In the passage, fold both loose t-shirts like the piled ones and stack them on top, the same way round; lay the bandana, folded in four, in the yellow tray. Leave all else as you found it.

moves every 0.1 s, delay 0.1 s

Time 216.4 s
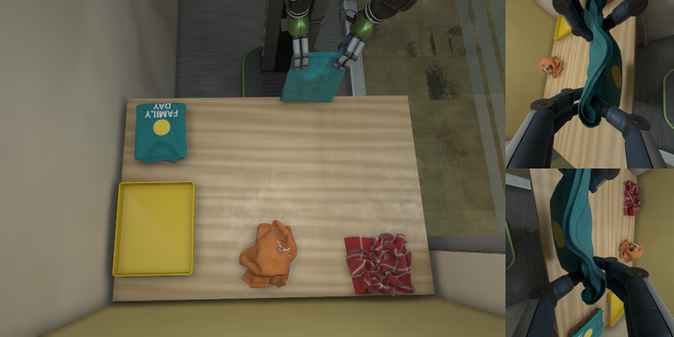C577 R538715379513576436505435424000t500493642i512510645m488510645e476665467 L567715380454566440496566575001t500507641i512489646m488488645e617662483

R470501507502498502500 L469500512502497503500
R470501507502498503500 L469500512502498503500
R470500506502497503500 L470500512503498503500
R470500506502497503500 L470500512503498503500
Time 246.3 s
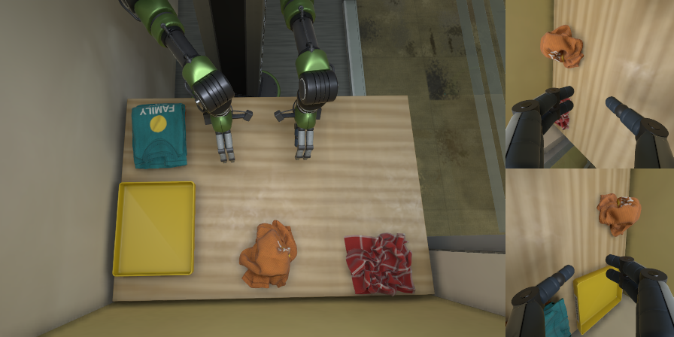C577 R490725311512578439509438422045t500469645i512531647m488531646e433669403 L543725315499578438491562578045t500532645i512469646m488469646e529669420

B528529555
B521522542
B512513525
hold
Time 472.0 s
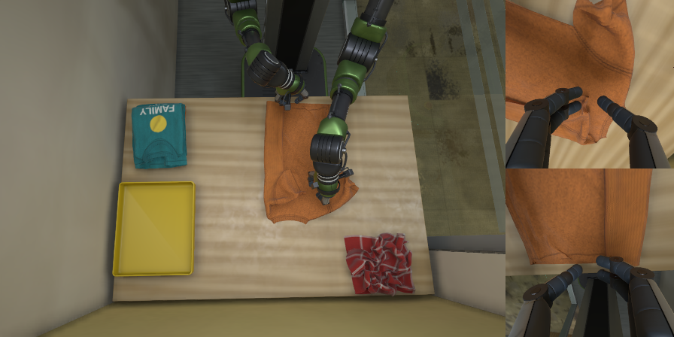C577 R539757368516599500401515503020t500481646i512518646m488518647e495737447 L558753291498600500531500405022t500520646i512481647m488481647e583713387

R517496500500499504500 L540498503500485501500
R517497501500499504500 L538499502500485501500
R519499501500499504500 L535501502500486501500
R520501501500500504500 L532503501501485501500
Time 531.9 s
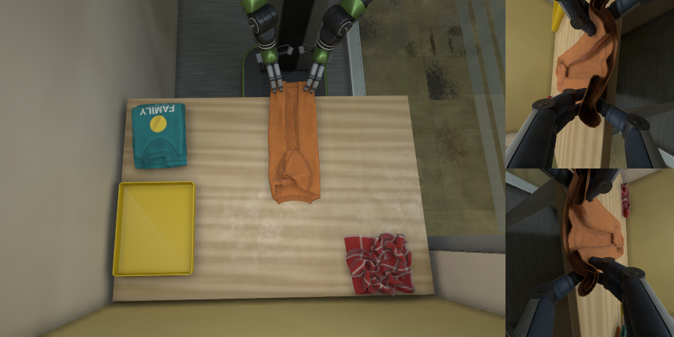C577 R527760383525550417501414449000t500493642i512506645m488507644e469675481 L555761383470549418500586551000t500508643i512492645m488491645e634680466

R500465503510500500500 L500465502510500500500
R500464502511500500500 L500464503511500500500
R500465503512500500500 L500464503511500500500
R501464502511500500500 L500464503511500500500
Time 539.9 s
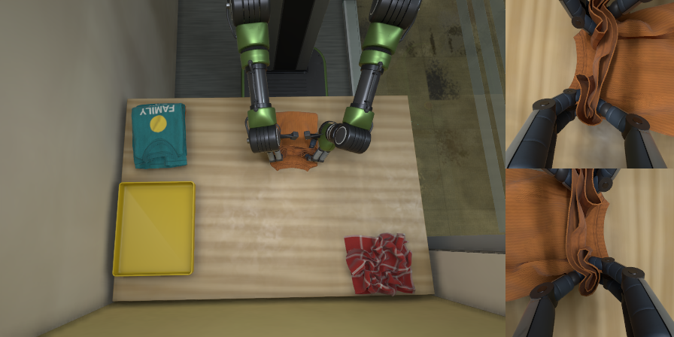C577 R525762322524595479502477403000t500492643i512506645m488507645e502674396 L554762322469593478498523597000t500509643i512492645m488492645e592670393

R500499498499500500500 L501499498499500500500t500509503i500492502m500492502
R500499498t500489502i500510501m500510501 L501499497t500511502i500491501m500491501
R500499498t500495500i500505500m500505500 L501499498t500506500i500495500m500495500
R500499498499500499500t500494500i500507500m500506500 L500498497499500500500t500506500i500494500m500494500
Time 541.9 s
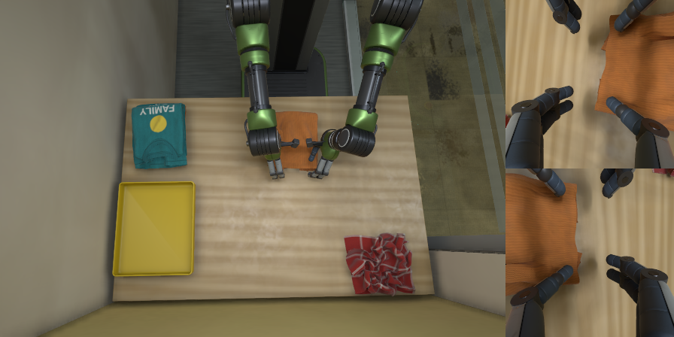C577 R525757310525590465501463407047t500467646i512532647m488532647e502673394 L555757310469588464499537593047t500533645i512468647m488468647e592669392

hold
hold
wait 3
R500498502t500499500i500501500m500501500 L501498502
R500495503t500497500i500503500m500503500 L502496503t500501500i500499500m500499500
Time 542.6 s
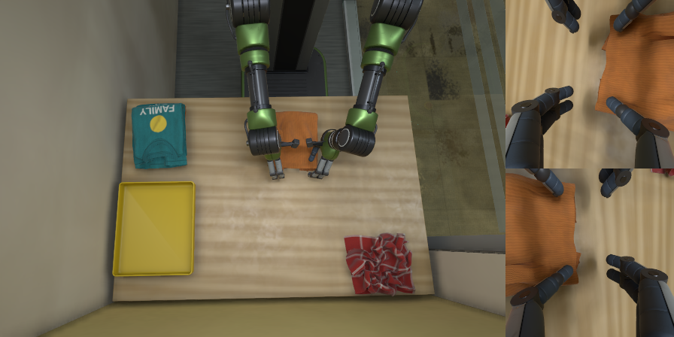C577 R525757310525590464501463407048t500467646i512532647m488532647e502673395 L555757310469588464499537593047t500533645i512468647m488468647e592669392

R499491504500500501500 L504493503499500500500
R498488504t500496500i500504500m500504500 L506490504
R498487505500500502500 L508488506498500500500
R498486506500500502500t500496500i500504500m500504500 L509486507
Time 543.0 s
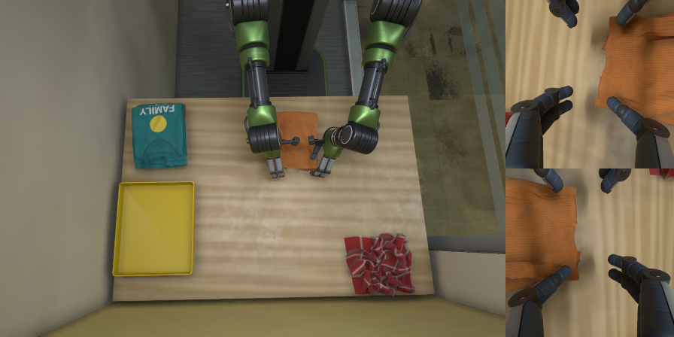C577 R525753311524590464501463407055t500463646i512536647m488536647e501675398 L557753311470588463498539592049t500534645i512468647m488468647e594672396

R499489507500501502500 L510487509498500500500
R499492508500501502500t500496500i500504500m500504500 L510488510498500500500t500501500i500499500m500499500
R500495508501504502500 L512490512497500500500
R501496509502506501500t500496500i500504500m500504500 L514491513497500500500
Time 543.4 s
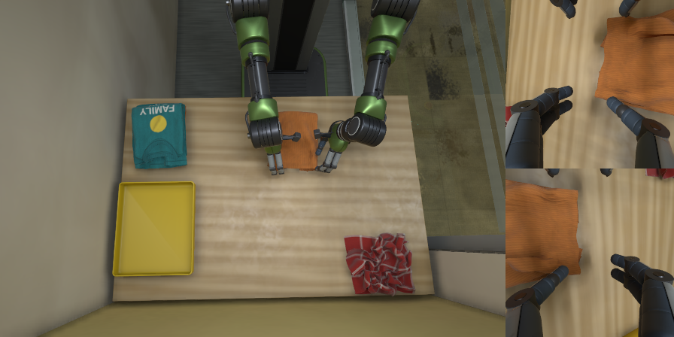C577 R524749313521591464500463407063t500459646i512539647m488539647e501676401 L561748315470587461498541591050t500534645i512467647m488467647e597676403

R502498510504510499500 L516491516497501500500
R502498510505513498500t500496500i500504500m500504500 L517491517496500500500
R502498509506516497500 L517491520496500500500
R502498510506518496500t500497500i500504500m500504500 L518491521496500500500
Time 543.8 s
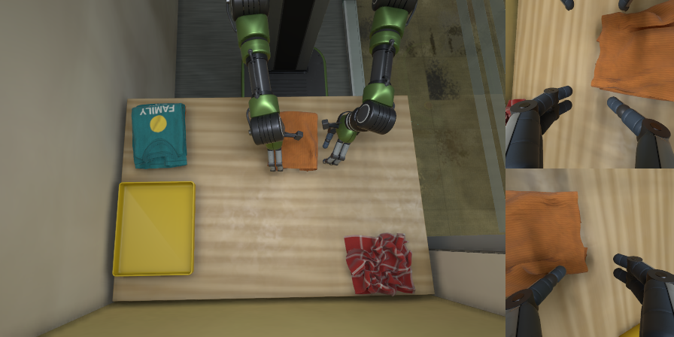C577 R525748316517592466488468406070t500456646i512543647m488543647e501677403 L566745319469585457499544590050t500534645i512467647m488467647e599680410

R503498510507520496500 L518492522496500500500
R503499511507521496500t500497500i500504500m500504500 L518494523496500500500
R503499510507521496500t500497500 L516495524496500500500
R503500511507520496500t500496500i500504500m500504500 L515496524496500500500t500501500i500499500m500499500
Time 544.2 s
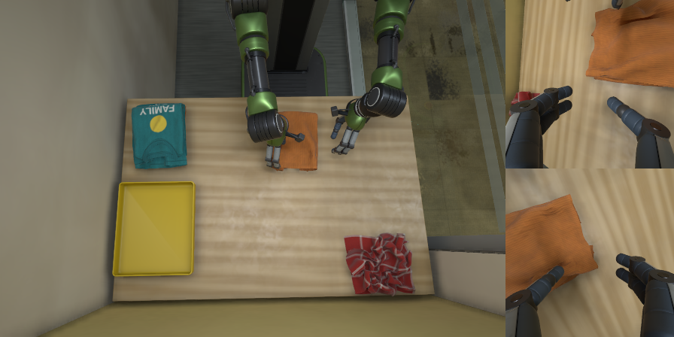C577 R526748320514594470464477410076t500453646i512547647m488546647e501678405 L572742327469583453499549587050t500534645i512467647m488467647e602684422

R504500510506519497500 L514498524496500500500
R504500511506518497500t500496500i500503500m500503500 L512499524496500500500
R504501510505518498500 L511500525496500499500
R504501510505517498500t500497500i500503500m500503500 L510501525496500499500i500499500
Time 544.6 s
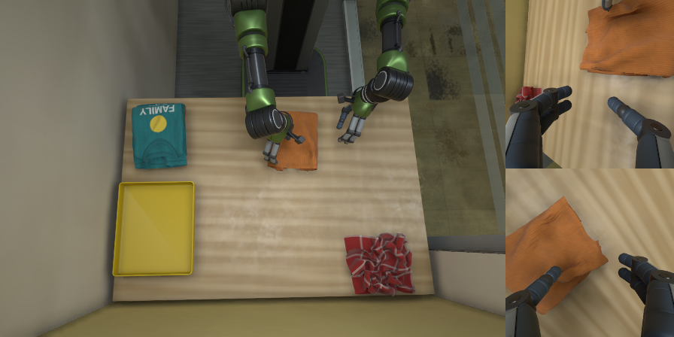C577 R527747323511596475443485420084t500449646i512550647m488550647e500679408 L577741336469581449499553585051t500535645i512466647m488466647e604686433

R505502511505517498500t500498500i500503500m500503500 L509501526496500500500
R506503511505516498500t500497500i500504500m500504500 L509501526496500500500
R507504511505517498500 L508501527495500500500
R507504511505517498500t500496500i500504500m500504500 L508501528495500500500t500501500m500499500
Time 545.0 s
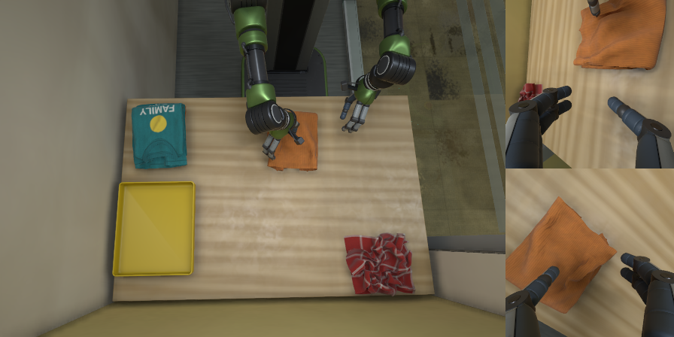C577 R529748327507598480425492435091t500445646i512554647m488554647e500681412 L581741346470578445499558582052t500535645i512466647m488466647e606687448

R507505511505517498500 L507501529495500500500
R508506511505516498500t500497500i500503500m500503500 L507501529495500500500
R508506510505516499500t500498500 L506501530495500500500
R508506510505516499500t500497500i500503500m500503500 L505501531495500500500
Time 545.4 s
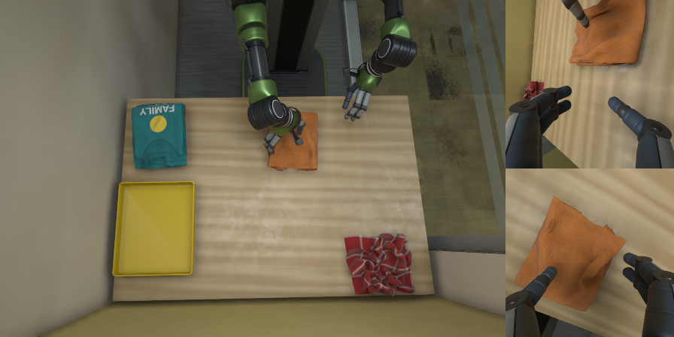C577 R532750331505599485413497451098t500442646i512557647m488557647e500682415 L583741356470574440499563578053t500536645i512466647m488466647e607685461

R508507509505516499500 L503501532495500500500
R508507508505516500500t500497500i500503500m500503500 L501502532495500500500
R509509508505516500500 L500503534494500500500
R509511507505516500500t500497500i500503500m500503500 L500504535494500500500
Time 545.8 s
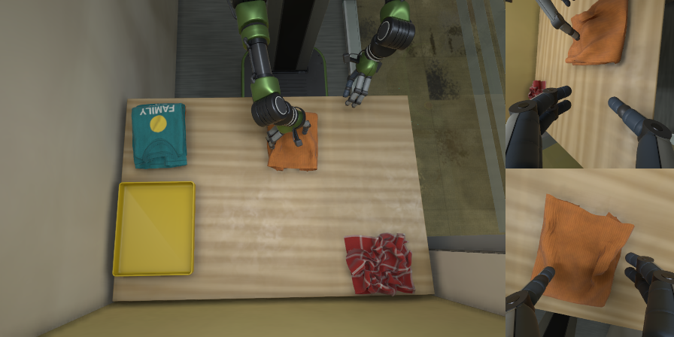C577 R534752334503599490405500468103t500439646i512560647m488560647e500683417 L584741366470571436499567574053t500536645i512466647m488466647e608683472

R509514507505515500500t500498500 L500506537494500500500
R509515506505515501500t500498500m500502500 L500507538493500500500
R509516506505513501500 L500508536494500500500
R508514504504512501500i500501500m500501500 L500507533494500500500
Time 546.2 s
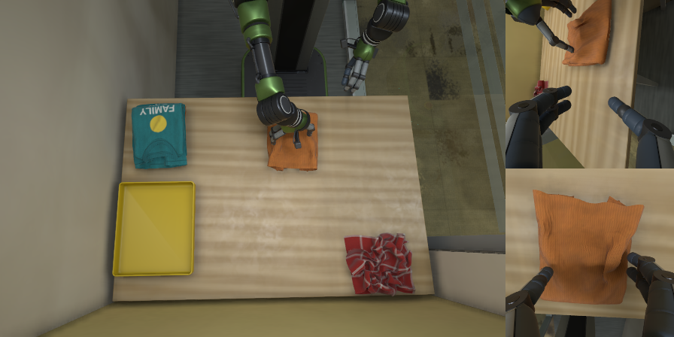C577 R538757336501600497401501488108t500436646i512562647m488562647e501683418 L584743380470565430499573568053t500536645i512466647m488466647e613675490

R506512503503509501500 L499506526495500500500
R505509502502507501500 L500506520
L500504511498500500500
R501503501
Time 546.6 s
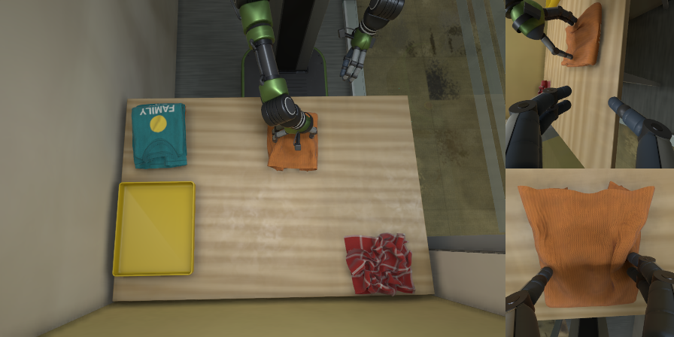C577 R540761337500600500400500498109t500436646i512562647m488563647e502683418 L584745387470562427499576565053t500536645i512466647m488466647e616671496

hold
hold
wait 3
L499501500
hold
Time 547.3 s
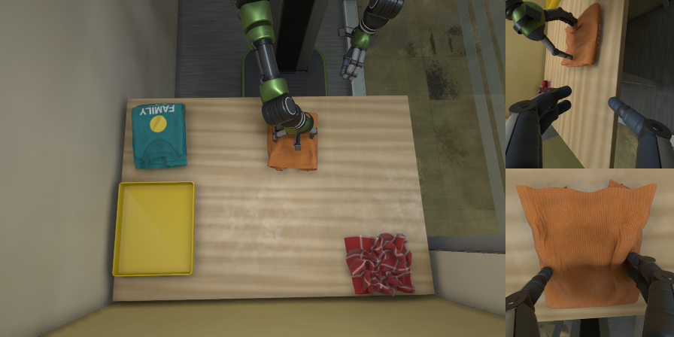C577 R540761337500600500400500498109t500436646i512562647m488563647e502683418 L584745388470561427499576564053t500536645i512466647m488466647e617670497

hold
hold
R500502500
R500504500
R500506500
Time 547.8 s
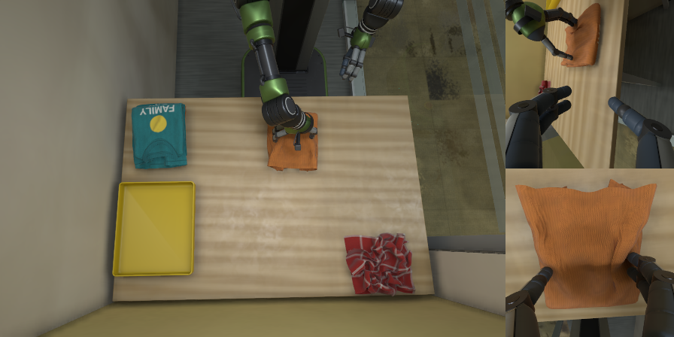C577 R540761337500600500400500498109t500436646i512562647m488563647e502683418 L583745388470561427499576564053t500536645i512466647m488466647e617670497

R500508500500500499500
R500507500
R499505500t500498500i500502500m500502500
hold
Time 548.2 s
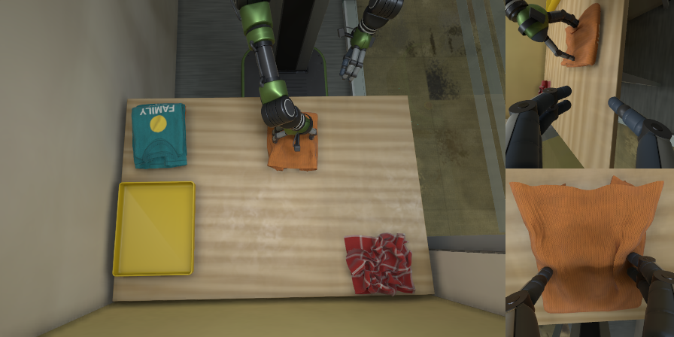C577 R540763337501600500400501498110t500436646i512563647m488563647e502683417 L583745388470561427499576564053t500536645i512466647m488466647e617670497

Rt500496500i500504500m500504500
R499501500
R498501500t500496500i500505500m500505500
Rt500497500
R498501501t500497500i500503500m500503500
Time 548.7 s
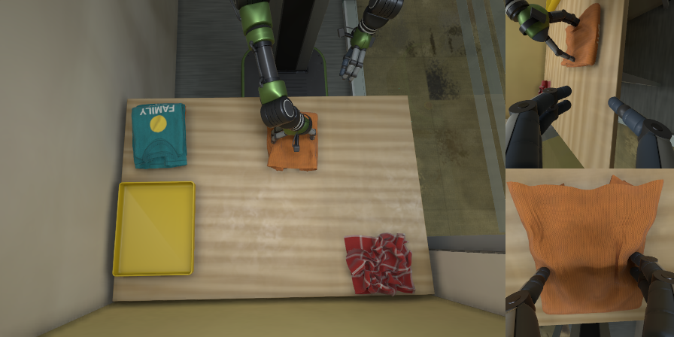C577 R539764337501600500400501498119t500431646i512568647m488568647e502683417 L583745388470561427499576564053t500536645i512466647m488466647e617670497

R498501501t500498500
hold
hold
hold
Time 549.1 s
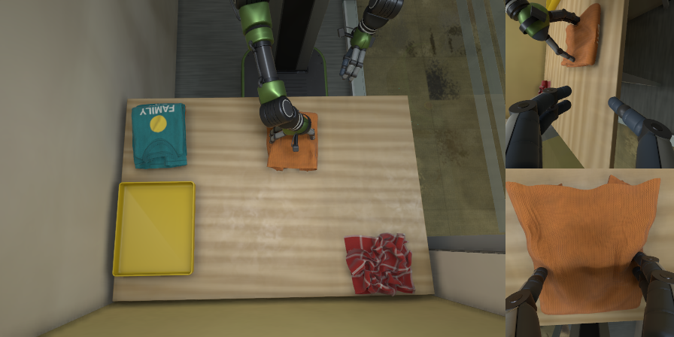C577 R539764337501600500400501498126t500428646i512571647m488571647e502683417 L583745388470561427499576564053t500536645i512466647m488466647e617670497

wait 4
R500502500
R500503500
R500503500
R500503500
hold
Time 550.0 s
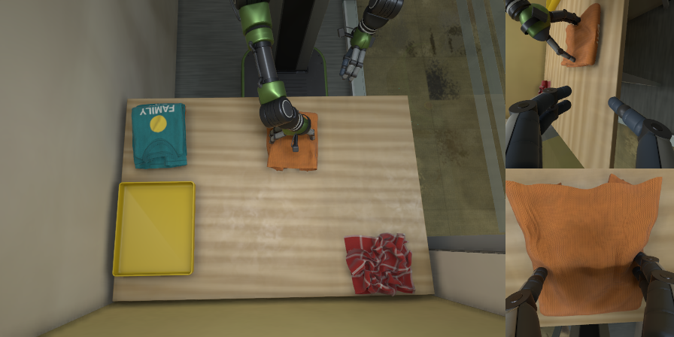C577 R539764337501600500400501498126t500428646i512571647m488571647e502683417 L583745388470561427499576564053t500536645i512466647m488466647e617670497

R500503500
hold
R500503501
R499503501
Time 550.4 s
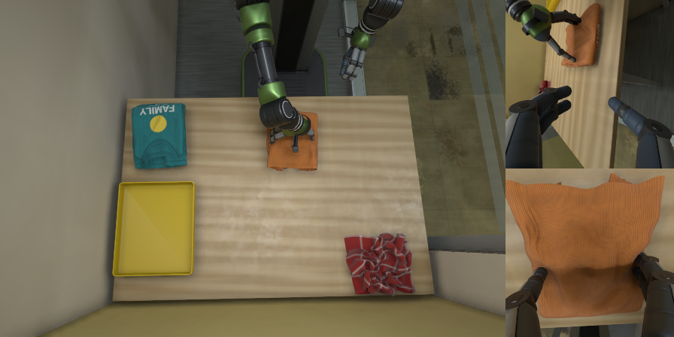C577 R539765337501600500400501498126t500428646i512571647m488571647e502683416 L583745388470561427499576564053t500536645i512466647m488466647e617670497

R499503501
R500503500
R500503500
hold
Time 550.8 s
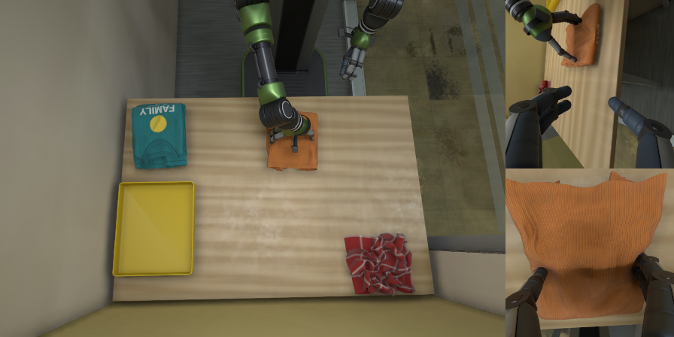C577 R539766337501600500400501498126t500428646i512571647m488571647e502682416 L583745388470561427499576564053t500536645i512466647m488466647e617670497

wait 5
Rm500501500
hold
hold
hold
Rm500500499
hold
hold
hold
Rm500500501
hold
hold
hold
hold
R500502500
R500503500
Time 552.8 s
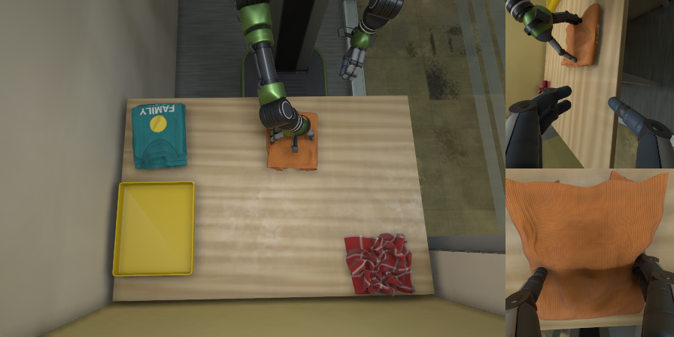C577 R539766337501600500400501498126t500428646i512571647m488571647e502682416 L583745388470561427499576564053t500536645i512466647m488466647e617670497

Rm500500499
R500503501
hold
hold
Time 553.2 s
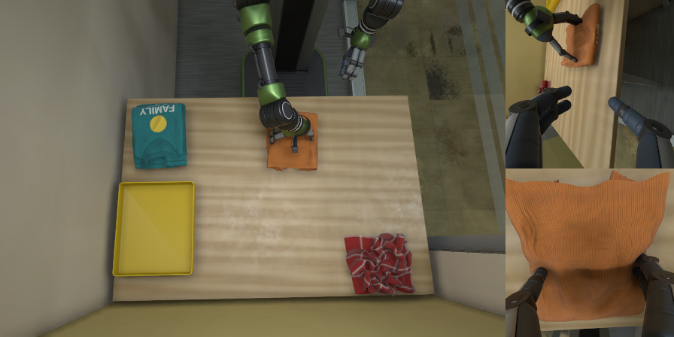C577 R539766337500600500400500498126t500428646i512571647m488571646e502682416 L583745388470561427499576564053t500536645i512466647m488466647e617670497

Ri500500499m500499500
hold
hold
Ri500501500m500499501
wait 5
Ri500499501
R500502500500499500500
R500502501500497500500
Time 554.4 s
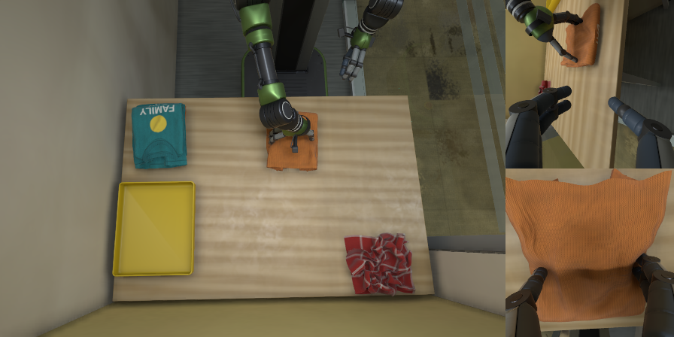C577 R539767337500600500400500498126t500428646i512571647m488571647e502682416 L583745388470561427499576564053t500536645i512466647m488466647e617670497

R500502502500494500500i500499500
R500502503500490500500
R500502504500487500500t500501500
R500502504500485500500i500499500m500499500
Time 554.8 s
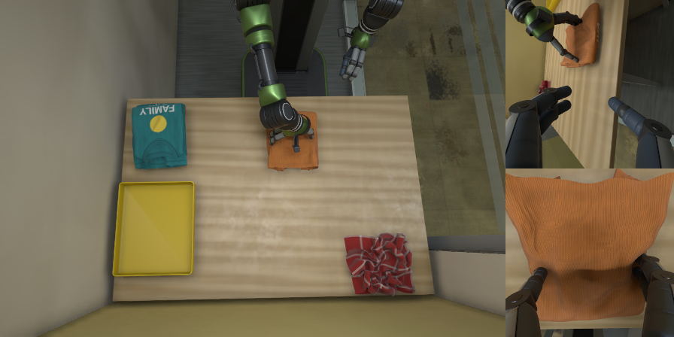C577 R539767338500600500401500490126t500428646i512571647m488571647e502682415 L583745388470561427499576564053t500536645i512466647m488466647e617670497

R500502504500484500500t500503501i500498501m500497501
R500502504500483500500t500507502i500495501m500494501
R500502505500483500500t500506502m500495501
R500502505500483500500t500504501i500497501m500497501
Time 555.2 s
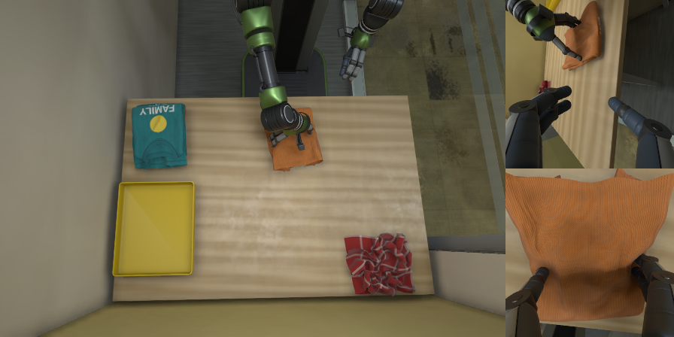C577 R539767339500600500405500470119t500432647i512569647m488568647e503681413 L583745388470561427499576564053t500536645i512466647m488466647e617670497

R500502505500483500500t500501500i500499500
R500502505500483500500
R500502505500482500500t500499500i500500499m500500499
R500502504500482500500t500499500
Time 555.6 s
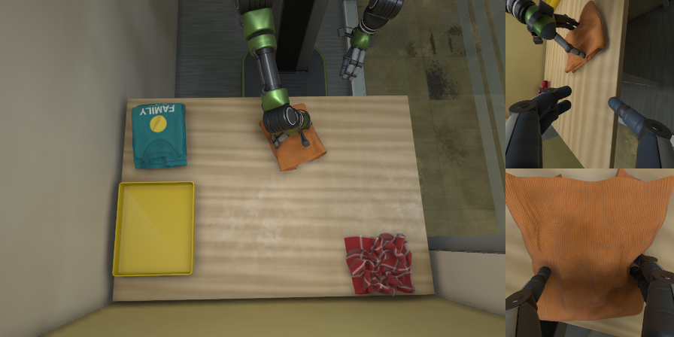C577 R539767341500600499413500451117t500433647i512568647m488567647e504680411 L583745388470561427499576564053t500536645i512466647m488466647e617670497

R500502505501483500500t500499500i500501500m500501500
R500501505501483500500t500498499i500502500m500502500
R500501505500483500500t500496499i500503500m500503500
R501501505500483500500
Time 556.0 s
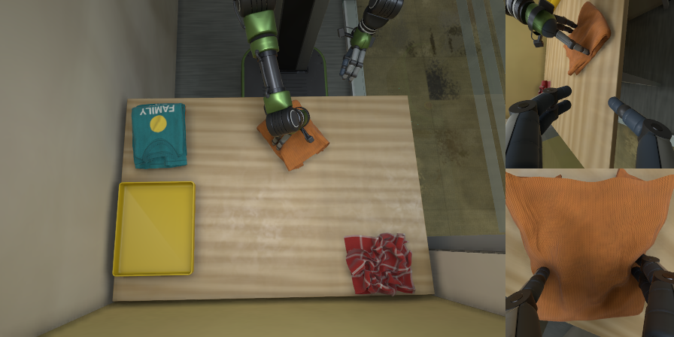C577 R539767343500600500427500432123t500430646i512570646m488570647e505679408 L583745388470561427499576564053t500536645i512466647m488466647e617670497

R500501505500483501500t500496499i500502500m500502500
R501501505500483500500m500502500
R500501504500483500500
R500501504500483500500t500499500
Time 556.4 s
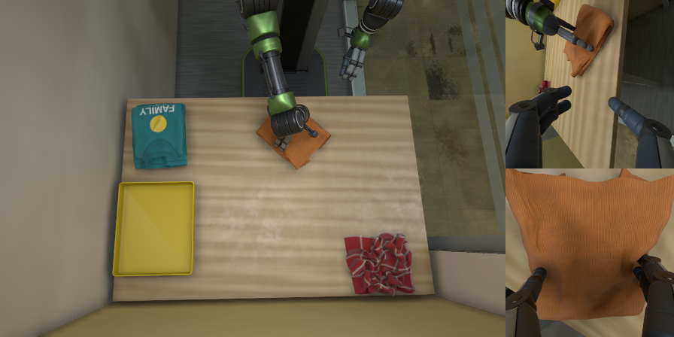C577 R539767344500600500441500419126t500427645i512573646m488572646e506679407 L583745388470561427499576564053t500536645i512466647m488466647e617670497

R500501503500483500500
R501501503500483500500i500499501
R501501503500483500500t500501501m500499501
R501501503500483500500i500498501
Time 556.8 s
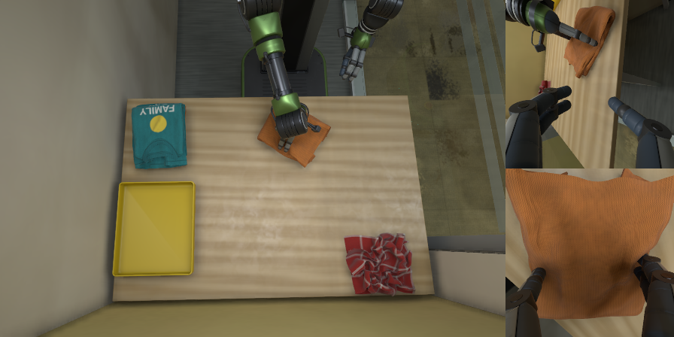C577 R539767345500600500459500409126t500426645i512573646m488573646e508678405 L583745388470561427499576564053t500536645i512466647m488466647e617670497

R500501503500483501500t500504501i500496501m500497501
R500502502500483501500t500508503i500494502m500494502
R500502502501483500500t500513504i500490503m500490503
R501502502501483500500t500513504i500490503m500490503
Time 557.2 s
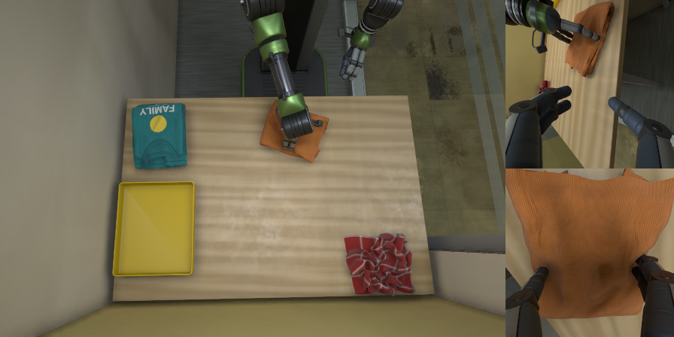C577 R540767346500600500479500402121t500431647i512569648m488569648e510677404 L583745388470561427499576564053t500536645i512466647m488466647e617670497

R501502502500484500500t500511502m500491502
R500503502500486500500m500494501
R500503501500489500500t500504500i500497500
R500503501500491500500t500501500m500499500
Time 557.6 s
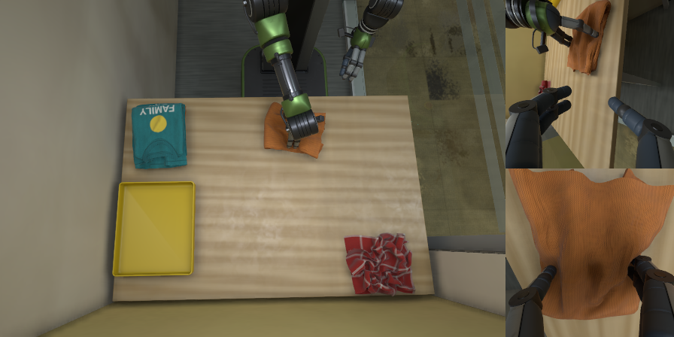C577 R540766346500600500498500400104t500441649i512562650m488562650e511676402 L583745388470561427499576564053t500536645i512466647m488466647e617670497

Rt500497499i500501499m500501499
R499503501500497500500t500495498i500503498m500503498
Rt500494498i500504498m500504498
Rt500495498
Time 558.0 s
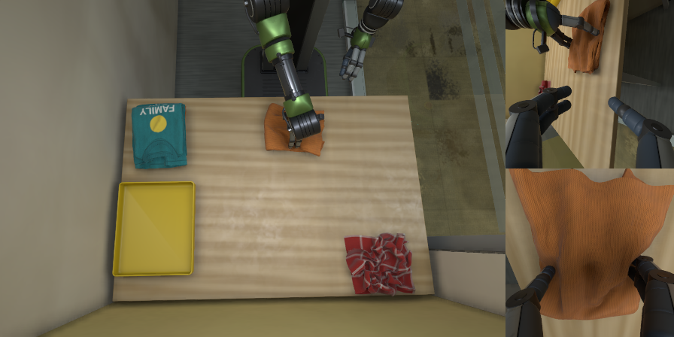C577 R540767347500600500505500400108t500438648i512563648m488563648e512675402 L583745388470561427499576564053t500536645i512466647m488466647e617670497

R500502500
Rt500497499
Ri500501499m500502499
hold
R500502501500499500500
R500502501500497500500t500499499i500501500
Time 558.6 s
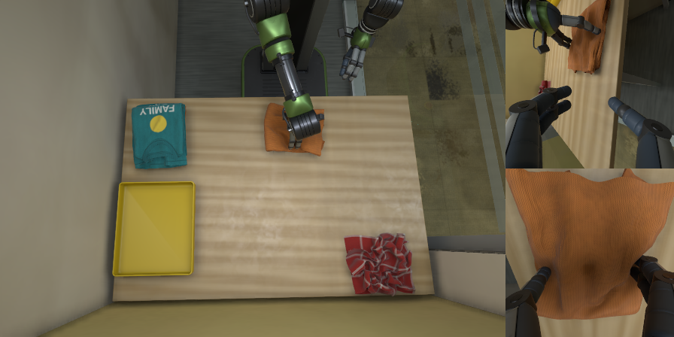C577 R540767346500600500505500400116t500433646i512566647m488566647e512675402 L583745388470561427499576564053t500536645i512466647m488466647e617670497

R500501501500493500500i500501500m500501500
R500501500500490500500t500498499i500502500m500502500
R500501500500488500500t500496500i500504500m500504500
R500501501500486500500t500498500i500501500m500501500
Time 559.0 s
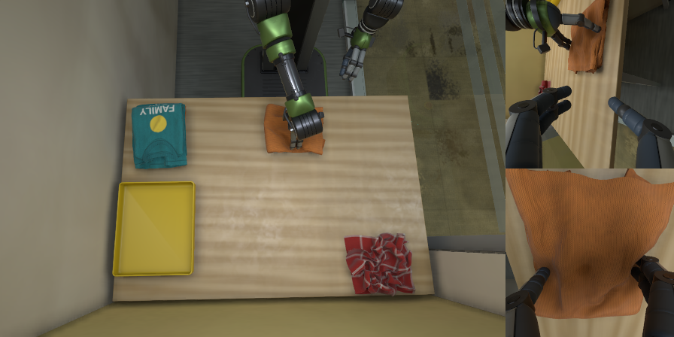C577 R540767347500600500514500401119t500431645i512568646m488568647e513675402 L583745388470561427499576564053t500536645i512466647m488466647e617670497

R500501501500484500500t500496500i500503500m500504500
R500502501500483500500t500497500i500503500
R500502501500483500500t500497500m500503500
R500501501500484501500t500498500m500502500
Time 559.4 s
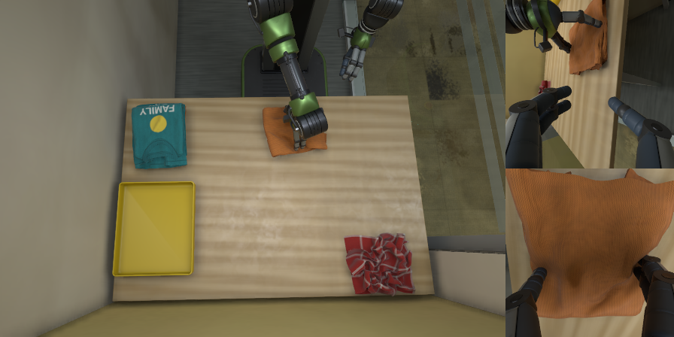C577 R540767347500600500535500406126t500426645i512573646m488573647e514675401 L583745388470561427499576564053t500536645i512466647m488466647e617670497

R500501501499484501500m500501500
R500501501499484500500
R500501501500483500500
R500501501500483500500t500504501i500496501m500497501
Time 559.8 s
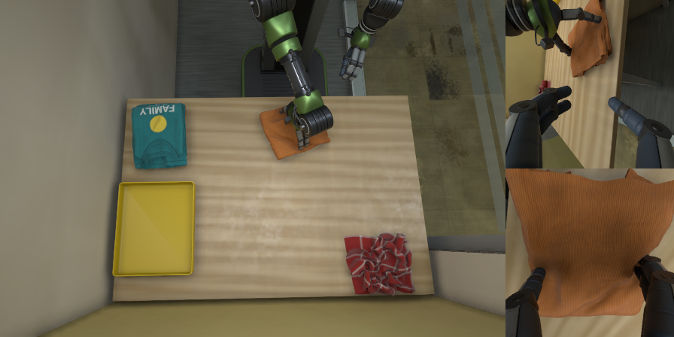C577 R540767347500600499551499414126t500425645i512573646m488574647e515675402 L583745388470561427499576564053t500536645i512466647m488466647e617670497

R500502501500484500500t500508503i500493502m500494502
R500503501500484500500t500513504i500490503m500490503
R500503501500484500500t500513504i500490503m500490503
R501502501500483500500t500510502
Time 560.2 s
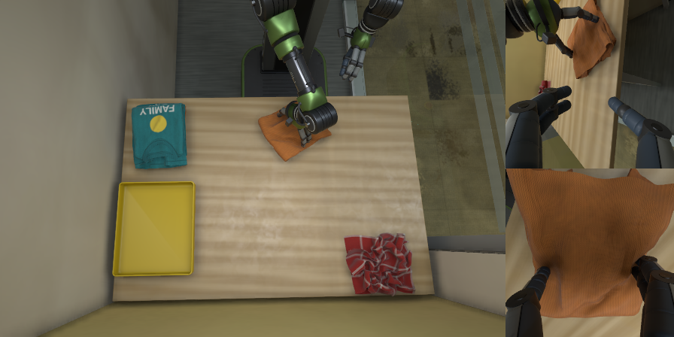C577 R540767347500600500567500426117t500433648i512567648m488568648e516675404 L583745388470561427499576564053t500536645i512466647m488466647e617670497

R501503501500483500500t500506501m500495501
R501503501500483500500
R500503501500484500500t500501500i500499500m500499500
R500502502500484500500t500499499i500500499m500501499
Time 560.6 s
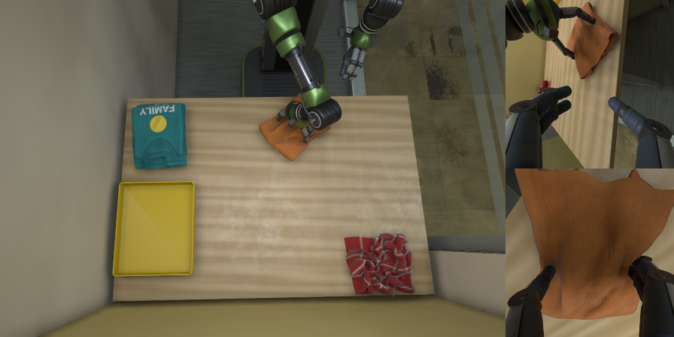C577 R541767347500600500582500443106t500439649i512562649m488563650e517676406 L583745388470561427499576564053t500536645i512466647m488466647e617670497

R500502502500483500500t500497499i500501499m500502499
R500503502500483500500t500497499i500502499m500502499
R500503502499483500500t500497499m500502499
R500502502499484500500t500495498i500504499m500504499
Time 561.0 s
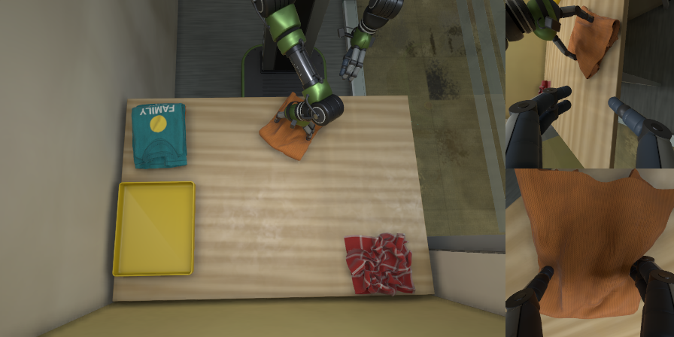C577 R541767348500600500591500459111t500436648i512564648m488565648e516677408 L583745388470561427499576564053t500536645i512466647m488466647e617670497

R500502503500484500500t500493498i500506499m500506499
R501502503500484500500t500493499i500506499m500505499
R501503503500483500500t500493499i500506499m500505499
R501502504500483500500t500495499i500504499
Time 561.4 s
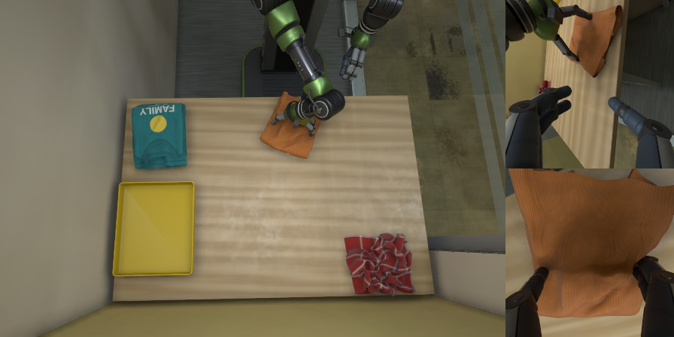C577 R541767349500600500598500478125t500428646i512570647m488570647e516679412 L583745388470561427499576564053t500536645i512466647m488466647e617670497

R500502505500483500500m500503499
R500502506500484500500t500500499i500500499m500500499
R500503508500485500500t500504501i500497501m500497501
R501502510499486500500t500511504i500491503m500491503
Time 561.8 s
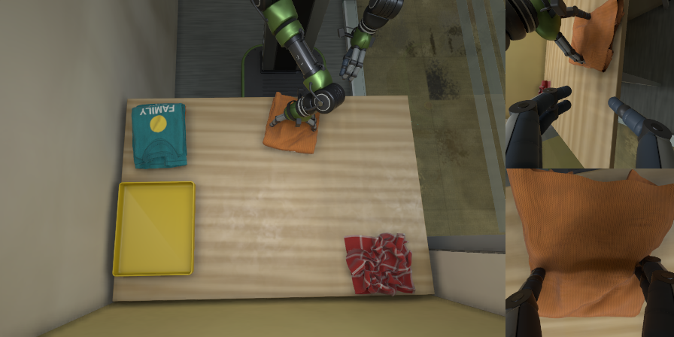C577 R541767351500600500600500501126t500426645i512573646m488572646e514681417 L583745388470561427499576564053t500536645i512466647m488466647e617670497

R501502511499488500500t500516505i500487504m500487504
R500502509500491500500t500513504i500490503m500490503
R500503506500495500500
Rt500503500i500498500m500498500
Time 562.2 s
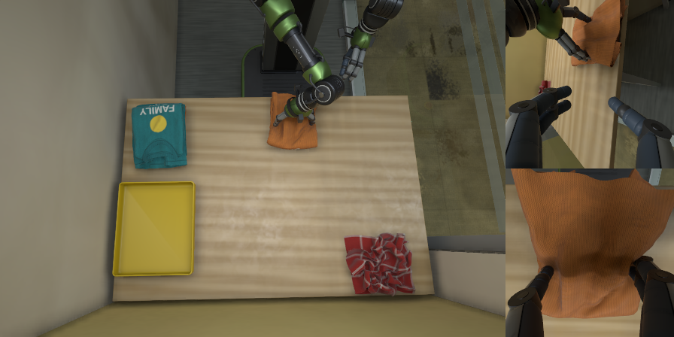C577 R541767353500600500599500513108t500437649i512563649m488563649e511683422 L583745388470561427499577564053t500536645i512466647m488466647e617670497

R500504502t500500499i500500499m500500499
Rt500499499i500501499m500501499
Rt500498499i500502499m500502499
Rt500498499i500502499
Rt500497499i500503499m500503499
R499503502t500497499
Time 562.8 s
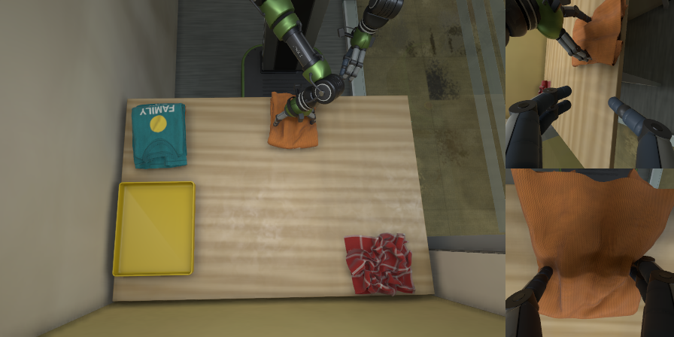C577 R541767354500600499599500514113t500435647i512565648m488565648e511683422 L583745388470561427499576564053t500536645i512466647m488466647e617670497

R499502503500500500500
R499502505501499500500t500498499i500502499m500502499
R499503507501498500500t500497499i500503499m500503499
R500503508t500495499i500505499m500505499
